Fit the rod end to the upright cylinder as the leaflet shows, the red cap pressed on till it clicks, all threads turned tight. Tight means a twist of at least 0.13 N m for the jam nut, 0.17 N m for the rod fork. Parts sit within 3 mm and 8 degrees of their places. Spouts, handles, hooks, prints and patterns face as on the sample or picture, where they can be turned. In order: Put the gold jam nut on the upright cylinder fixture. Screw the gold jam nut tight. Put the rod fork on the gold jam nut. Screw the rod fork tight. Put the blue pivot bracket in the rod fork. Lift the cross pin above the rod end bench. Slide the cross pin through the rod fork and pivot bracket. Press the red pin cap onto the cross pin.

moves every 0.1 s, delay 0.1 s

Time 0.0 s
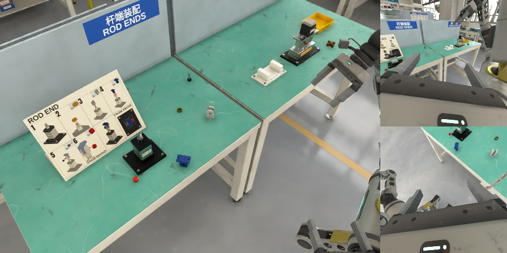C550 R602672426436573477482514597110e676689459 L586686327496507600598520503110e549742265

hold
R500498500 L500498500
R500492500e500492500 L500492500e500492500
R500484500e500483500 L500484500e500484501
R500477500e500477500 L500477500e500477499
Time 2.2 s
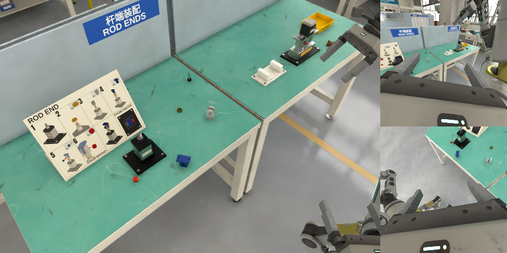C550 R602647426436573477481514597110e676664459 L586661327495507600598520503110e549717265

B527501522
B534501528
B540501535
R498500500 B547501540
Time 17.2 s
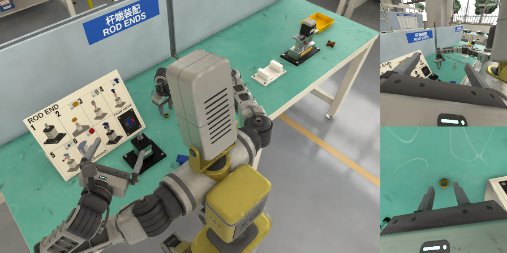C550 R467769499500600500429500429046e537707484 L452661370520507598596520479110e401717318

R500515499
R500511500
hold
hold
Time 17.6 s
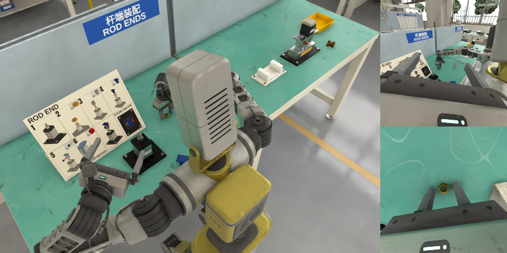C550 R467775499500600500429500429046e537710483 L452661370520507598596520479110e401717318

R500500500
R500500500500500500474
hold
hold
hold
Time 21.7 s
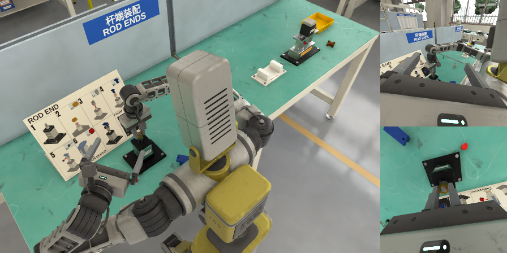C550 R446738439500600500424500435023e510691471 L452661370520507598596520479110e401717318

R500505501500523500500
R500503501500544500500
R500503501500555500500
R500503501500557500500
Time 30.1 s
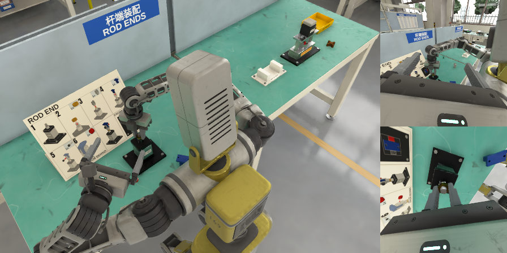C550 R446739439500600500594500466023e511682470 L452661370520507598596520479110e401717318

hold
hold
hold
R500500500500491500500
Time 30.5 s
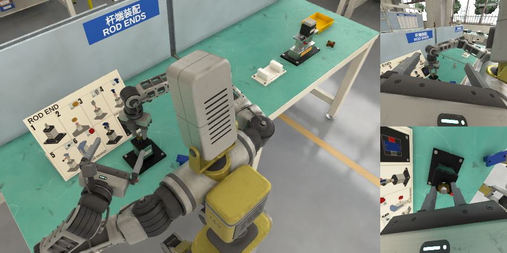C550 R446739439500600500594500466035e511682470 L452661370520507598596520479110e401717318

R500500500500469500500
R500500500500451500500
R500500500500445500500
R500500500500444500500
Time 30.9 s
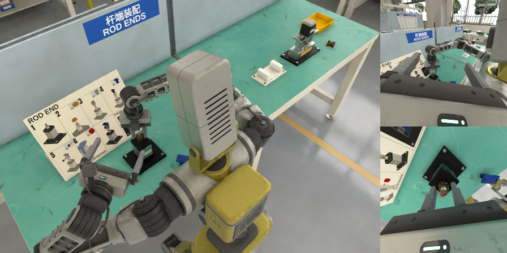C550 R446739439500600500599500516035e511684470 L452661370520507598596520479110e401717318

R500500500500443500500
R500500500500443500500
R500500500500443501500
R500500500500443501500
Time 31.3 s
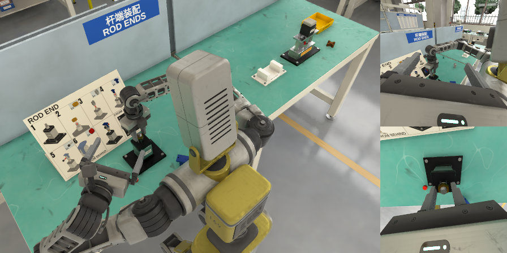C550 R446739439500600500554500584035e511686471 L452661370520507598596520479110e401717318

R500500500500443500500
R500500500500444500500
R500500500500444500500
R500500500501443500500
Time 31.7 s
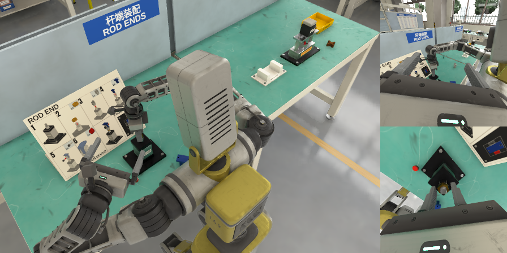C550 R446739439500600500474500597035e511689471 L452661370520507598596520479110e401717318

R500500500501443500500
R500500499500443500500
R500500500500443500500
R500500500500443500500
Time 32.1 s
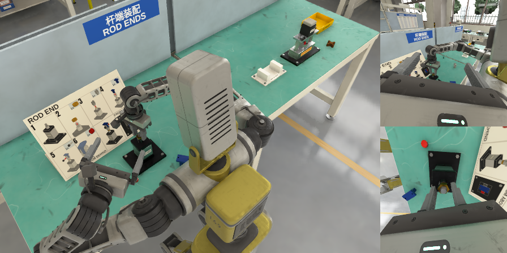C550 R446739439500600500411500545035e510690471 L452661370520507598596520479110e401717318

R500500500500443500500
R500500500500444500500
R500500500500444500500
R500501500500452500500
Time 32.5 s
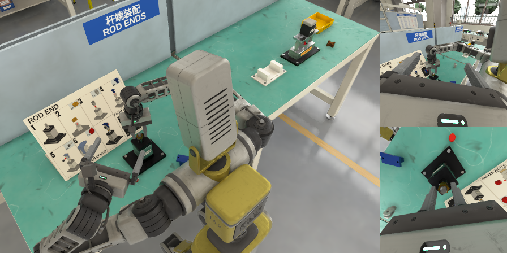C550 R446739439500600500407500464035e510692471 L452661370520507598596520479110e401717318

R500500500500473500500
hold
hold
R500500500500500500485
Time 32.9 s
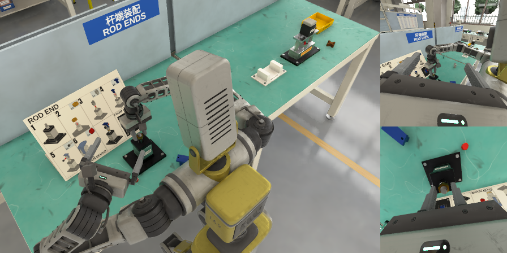C550 R446739439500600500424500435035e510693472 L452661370520507598596520479110e401717318

hold
hold
hold
R500500501500509500500
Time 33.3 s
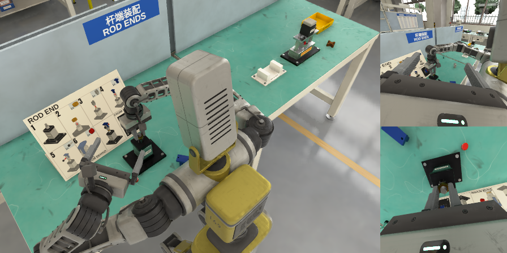C550 R446739439500600500424500435024e510693471 L452661370520507598596520479110e401717318

R500500501500530500495e501494500
R500500501500549500500
R500500500500556500500
R500500500500557500500
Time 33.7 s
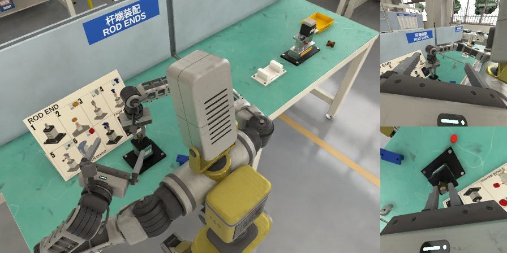C550 R446739439500600500402500479023e510691471 L452661370520507598596520479110e401717318

R500500500500557500500
R500500500500557500500
R500500500500556500500
R500500500499556500500
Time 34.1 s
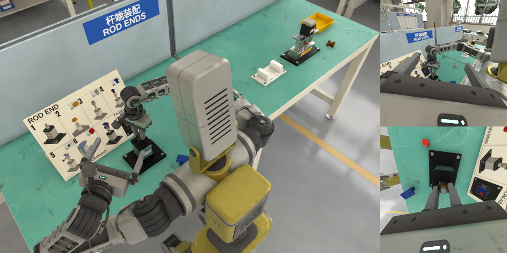C550 R446739439500600500419500559023e510690471 L452661370520507598596520479110e401717318

R500500501499557500500
R500500501500557500500
R499500501500557500500
R499500501499557500500
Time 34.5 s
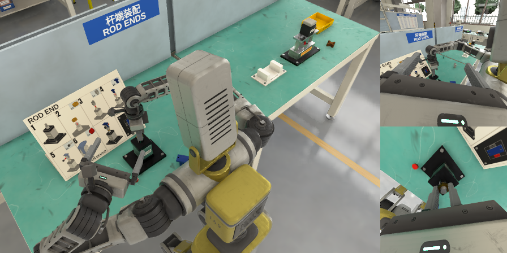C550 R446739439500600500489500599023e511688471 L452661370520507598596520479110e401717318

R499500501499557500500
R499500501499557500500
R499500501499557500500
R499500501500557500500
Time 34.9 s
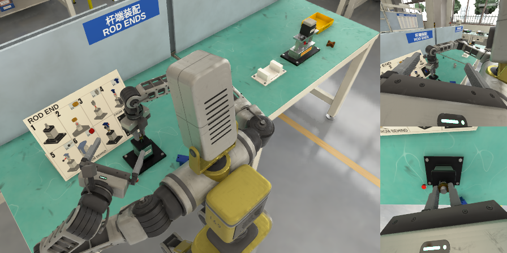C550 R446739439500600500567500575023e511687471 L452661370520507598596520479110e401717318

R499500501500557500500
R500500501500557500500
R500500501500557500500
R500500501500548500500
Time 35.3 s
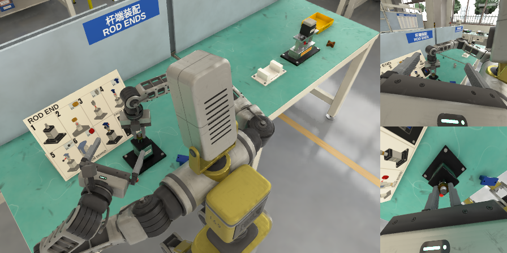C550 R446739439500600500600500500023e511684470 L452661370520507598596520479110e401717318

R500500501500527500500
hold
hold
R500500501500499500512
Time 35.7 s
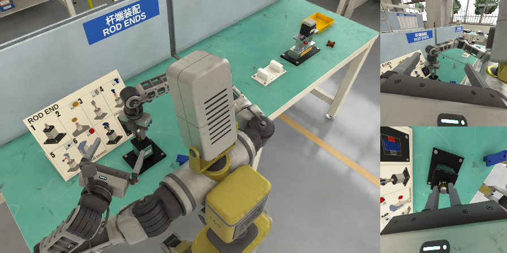C550 R446739439500600500594500466023e511683470 L452661370520507598596520479110e401717318

hold
hold
hold
R500500500500499500500
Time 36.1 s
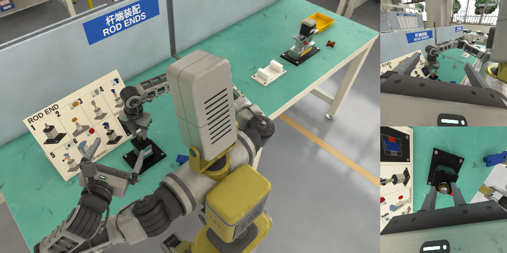C550 R446739439500600500594500467035e511683470 L452661370520507598596520479110e401717318

R500500500500481500500e500499500
R500501500500459500500
R500501500500447500500
R500500500500444500500
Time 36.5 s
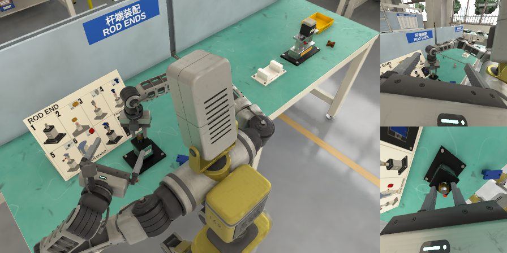C550 R446739439500600500600500505035e511683470 L452661370520507598596520479110e401717318

R500499500500443500500
R500500500500443500500
R500501500500443500500
R500500500500443501500
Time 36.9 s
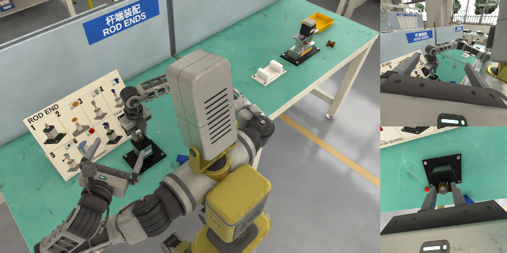C550 R446739439500600500563500578035e511686471 L452661370520507598596520479110e401717318

R500500500500443500500
R500500500500444500500
R500500500500444500500
R500500500500443500500
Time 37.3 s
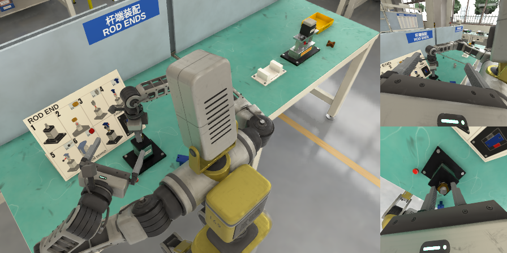C550 R446739439500600500485500599035e510688471 L452661370520507598596520479110e401717318

R500500500500443500500
R500500500500443500500
R500500500500443500500
R500500500500443501500
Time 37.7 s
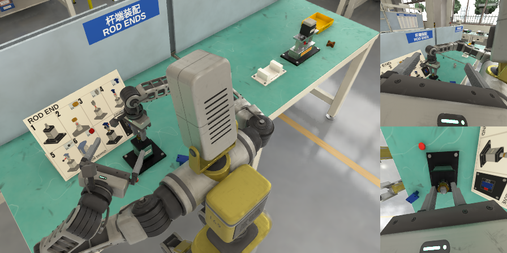C550 R446739439500600500416500554035e510690471 L452661370520507598596520479110e401717318

R500500500500443501500
R500500500500444500500
R500500500501444500500
R500500500501445500500
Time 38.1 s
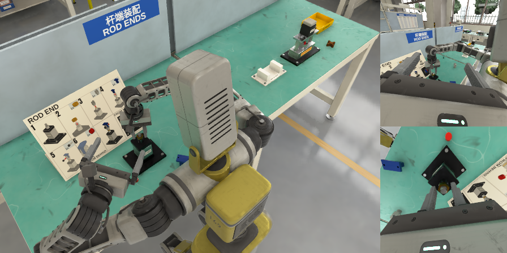C550 R446739439500600500403500474035e510692472 L452661370520507598596520479110e401717318

R500500500500462500500
R500500500500484500500
hold
R500500500500500500485
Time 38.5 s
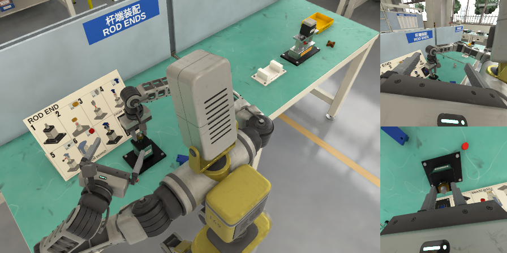C550 R446739439500600500424500435035e510693472 L452661370520507598596520479110e401717318

hold
R500500500500502500500
R500500500500519500500
R500500500500541500495
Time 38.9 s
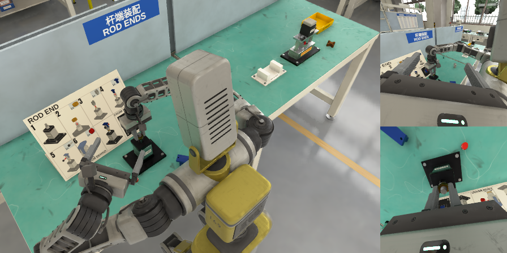C550 R446739439499600500422500438024e510693472 L452661370520507598596520479110e401717318

R500500500500553500500
R500500500499556500500e501494500
R500500500499557500500
R500500500499557500500
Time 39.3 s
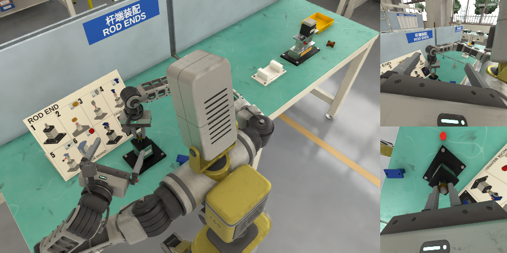C550 R446739439500600500400500510023e510691471 L452661370520507598596520479110e401717318

R500500500499557500500
R500500500499557500500
R500500500499557500500
R499500500500557500500
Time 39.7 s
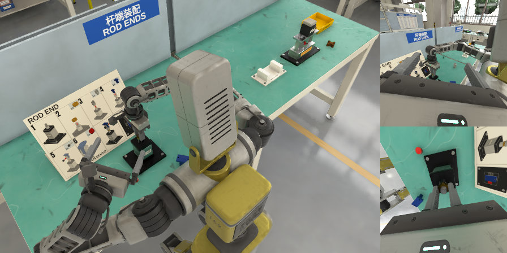C550 R446739439500600500441500581023e510689471 L452661370520507598596520479110e401717318

R499500500500557500500
R499500501499557500500
R499500501499556500500
R499500501500556500500
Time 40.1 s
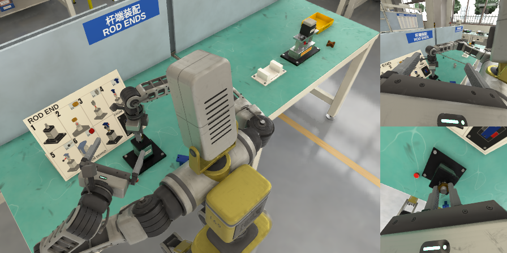C550 R446740439500600500521500598023e511688471 L452661370520507598596520479110e401717318

R499500501500557500500
R499500501500557500500
R499500501500557500500
R499500501500557500500
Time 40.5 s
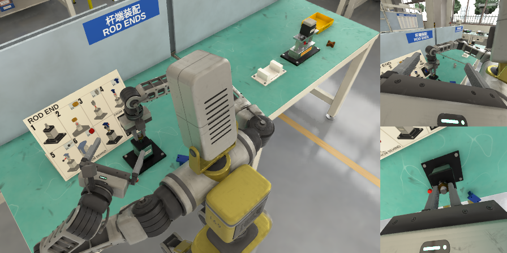C550 R446740439500600500586500551023e511686471 L452661370520507598596520479110e401717318

R500500501500557500500
R500500501500556501500e502490499
R500500501500538500500
R500500501500516500500
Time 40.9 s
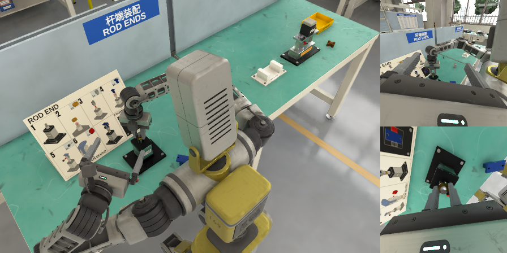C550 R446740439500600500596500473023e511683470 L452661370520507598596520479110e401717318

hold
hold
R500500501500500501512
hold
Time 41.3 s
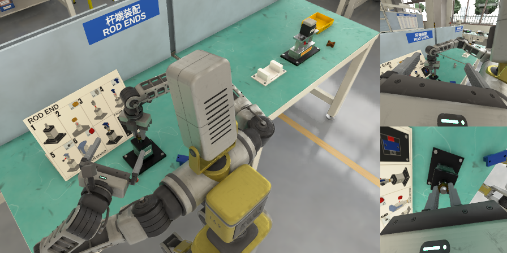C550 R446740439500600500594500466023e511683470 L452661370520507598596520479110e401717318

hold
hold
R500500500500498500500
R500500500500481500500
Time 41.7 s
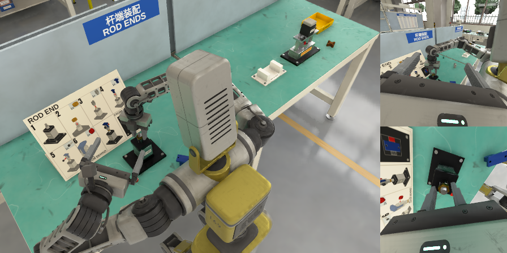C550 R446740439499600500594501467035e511683470 L452661370520507598596520479110e401717318

R500500500500459500500
R500500500500446500500
R500500500500444500500
R500500500500443500500
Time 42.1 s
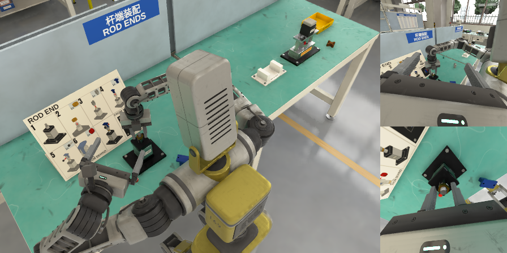C550 R446740439500600500597500526035e511684471 L452661370520507598596520479110e401717318

R500500500501443500500
R500500500501443500500
R500500500500443500500
R500500500500444500500
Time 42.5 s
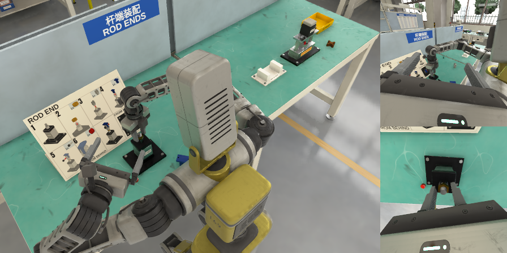C550 R446739439500600500545500589035e511687471 L452661370520507598596520479110e401717318

R500500500500444500500
R500500500500443500500
R500500500500443500500
R500500500500443500500
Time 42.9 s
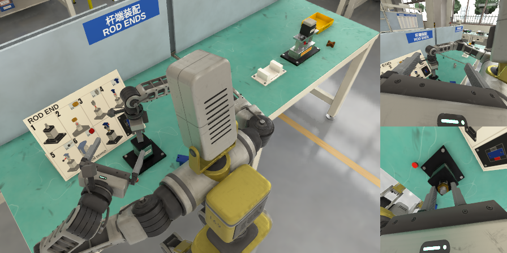C550 R446740439500600500464500593035e510689471 L452661370520507598596520479110e401717318

R500500500500443500500
R500500500500443501500
R500500500500444501500
R500500500500444500500
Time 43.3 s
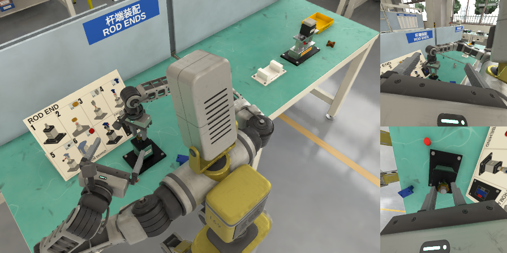C550 R446739439500600500407500535035e510691471 L452661370520507598596520479110e401717318

R500500500500443500500
R500501500500443500500
R500501500501445500500
R500500500501462500500
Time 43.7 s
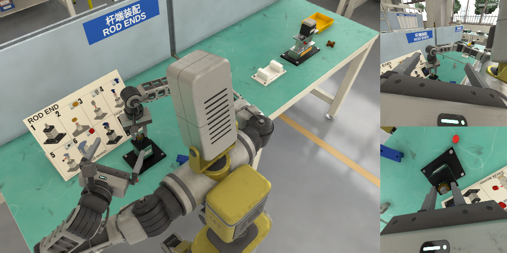C550 R446740439500600500411500455035e510692472 L452661370520507598596520479110e401717318

R500499500500484500500
R500500500
R500500500500500500485
hold
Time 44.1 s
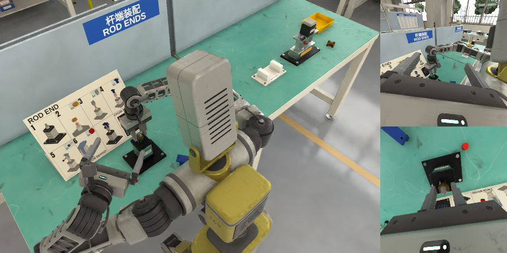C550 R446740439500600500424500435035e510693472 L452661370520507598596520479110e401717318

hold
hold
R500500500500502500495
R500500500500519500500
R500500500500541500500
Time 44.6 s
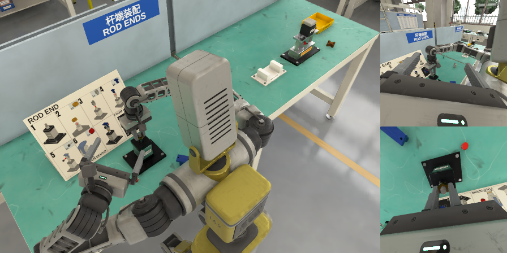C550 R446740439500600500422500438023e510693471 L452661370520507598596520479110e401717318

R500500500500553500500
R500500500500556500500
R500500500500557500500e501494500
R500500500500557500500
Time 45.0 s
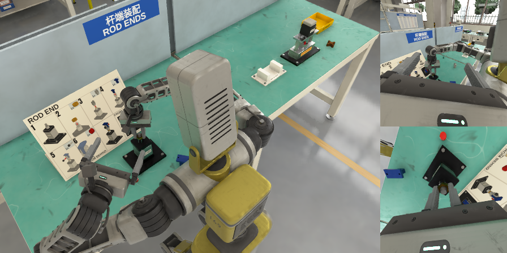C550 R446740439500600500400500510023e510692471 L452661370520507598596520479110e401717318

R500500500500557500500
R500500500499557500500
R500500500499557500500
R499500500500557500500
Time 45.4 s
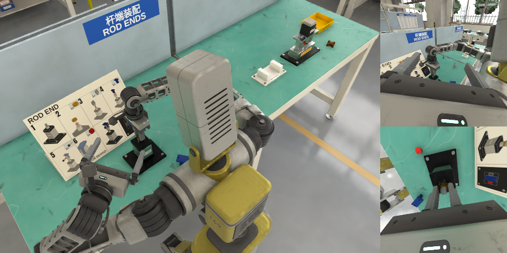C550 R446740439500600500441500581023e510690471 L452661370520507598596520479110e401717318

R499500500500557500500
R499500501499557500500
R499500501499556500500
R499500501500557500500
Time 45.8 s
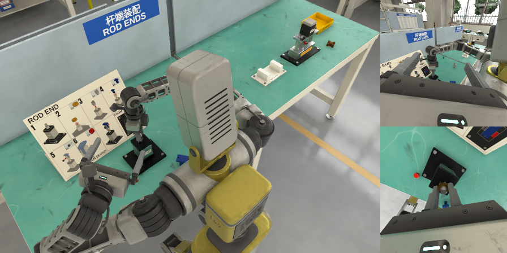C550 R446740439500600500521500598023e510689471 L452661370520507598596520479110e401717319

R499500501500557500500
R499500501499557500500e501492499
R499500501500557500500
R499500501500557500500
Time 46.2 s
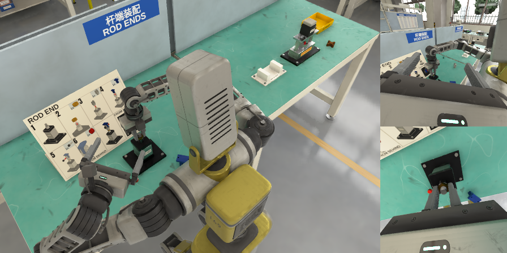C550 R446740439500600500586500550023e511686471 L452661370520507598596520479110e401717318

R500500501500557500500
R500500501500555500500
R500500501500538500500
R500500501500516500500
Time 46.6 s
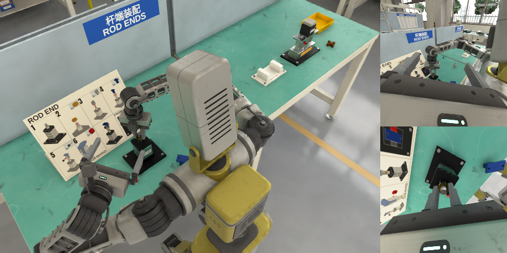C550 R446740439500600500596500473023e511684470 L452661370520507598596520479110e401717318

hold
hold
R500500501500500500512
hold
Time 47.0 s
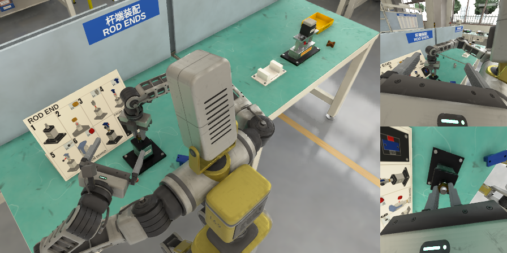C550 R446740439500600500594500467029e511683470 L452661370520507598596520479110e401717318

hold
hold
R500500500500491500500
R500500500500469500500
R500500500500451500500
